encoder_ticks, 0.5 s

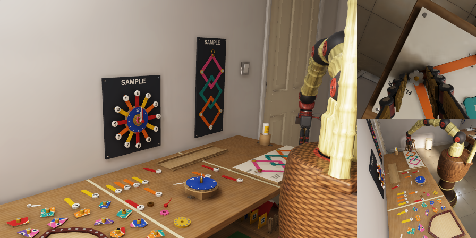R joints 52 61 20 47 0 51 -87, 510 -619 37, 0 -1 -100, -58 82 -1, 35. Torso joints 267. Base. Camera -316 890 527, 77 -61 -21, -62 -78 1
2642,2741,2279,2578,2045,2633,1053,35,267,0,0,2048

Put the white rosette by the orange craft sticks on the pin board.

2641,2691,2286,2612,2045,2643,1060,73,267,0,0,2048
